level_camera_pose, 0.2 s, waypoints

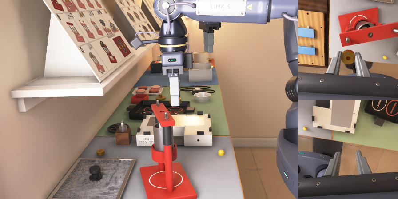R 214 180 1242, 0 100 0, -11 0 99, 32. L 50 230 774, 0 100 0, 13 0 99, 28. Base. Camera 500, -2 28 96, 100 7 0
R553545560500600500489500599032 L512558443500600500513500599028 B500500500

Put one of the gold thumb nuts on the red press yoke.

L507559443500600500513500599023
